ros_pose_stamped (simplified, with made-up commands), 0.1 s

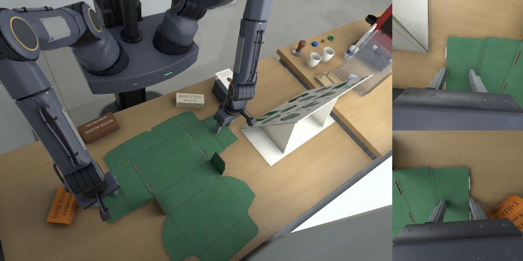R 506 -330 17, -1 5 -100, 10 -99 -6, 53. L 454 164 16, 0 -5 -100, 11 -99 5, 52. Base. Camera 766 -285 817, -37 37 -85, 51 85 15
right_pose: {position: {x: 0.5062, y: -0.3296, z: 0.0172}, orientation: {x: -0.998, y: -0.052, z: 0.002, w: 0.027}}
right_gripper: {position: 0.0527}
left_pose: {position: {x: 0.4539, y: 0.1641, z: 0.0156}, orientation: {x: 0.998, y: 0.056, z: 0.001, w: 0.026}}
left_gripper: {position: 0.0519}
base: {forward: 0.0000, left: 0.0000, turn_left: 0.000}

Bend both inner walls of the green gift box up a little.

right_pose: {position: {x: 0.5054, y: -0.3228, z: 0.0283}, orientation: {x: -0.998, y: -0.054, z: 0.004, w: 0.034}}
right_gripper: {position: 0.0505}
left_pose: {position: {x: 0.4543, y: 0.1575, z: 0.0269}, orientation: {x: 0.998, y: 0.055, z: 0.002, w: 0.034}}
left_gripper: {position: 0.0497}
